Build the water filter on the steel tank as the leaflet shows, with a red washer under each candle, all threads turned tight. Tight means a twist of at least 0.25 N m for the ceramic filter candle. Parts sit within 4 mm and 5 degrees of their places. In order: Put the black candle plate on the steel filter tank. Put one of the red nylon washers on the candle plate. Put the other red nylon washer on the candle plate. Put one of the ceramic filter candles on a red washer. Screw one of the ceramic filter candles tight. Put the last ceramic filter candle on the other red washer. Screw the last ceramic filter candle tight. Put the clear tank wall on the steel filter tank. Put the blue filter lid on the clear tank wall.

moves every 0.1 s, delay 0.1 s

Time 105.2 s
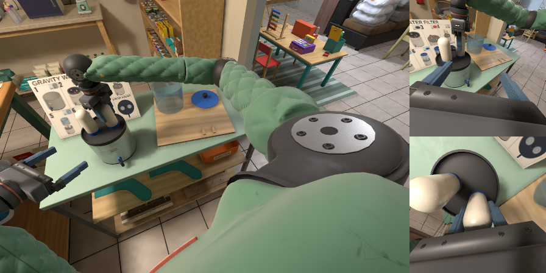C551 R399626380500600500537500593047e522588402 L401607319534529589593507463110e447681211

R500502498500556500500
R500502498500557500500
R500501498500557500500
R500501498500556500500
R500501498500557500500
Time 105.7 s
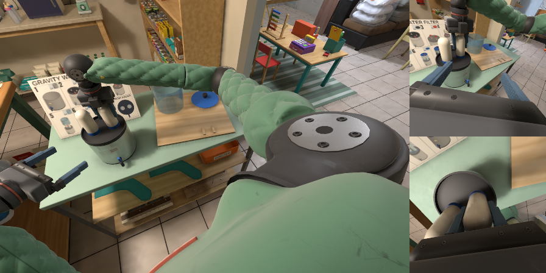C551 R399627380500600500599500513047e521595399 L401607319534529589593507463110e447681211

R500501498500557500500
R500502498500552500500e496509495
R500504498500538500500e499496501
R500505498500525500500e499495502
R500506498500519500500e498502499
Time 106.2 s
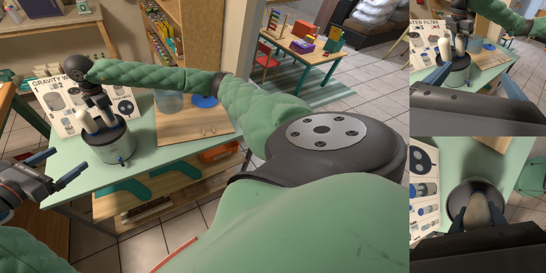C551 R399627380500600500574500433047e521600398 L401607319534529589593507463110e447681211

R500506498500517500500
R500506498500515500500
R500506498500512500500
hold
hold
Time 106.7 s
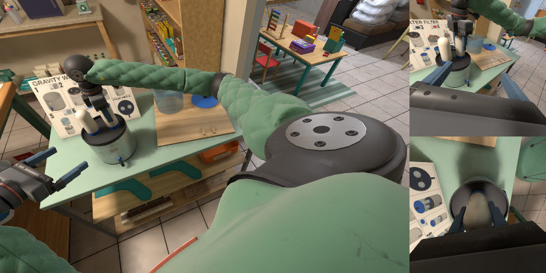C551 R399627381500600500556500417048e520600398 L401607319534529589593507463110e447681211

R500502498
R500499498500500500500
R500498499500499500500
R500497499500498500500
R500497499500497500500
